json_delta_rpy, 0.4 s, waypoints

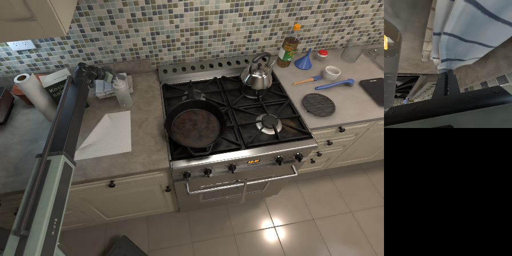R 906 584 1005, 75 -7 -65, 10 99 1, 5. Camera 325 -352 1857, 48 35 -80, 58 -82 -1

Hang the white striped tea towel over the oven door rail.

{"arm": {"position": {"x": 0.4, "y": 0.3, "z": 107.0}, "rotation": {"roll": 0.0, "pitch": 0.5, "yaw": 0.1}}}
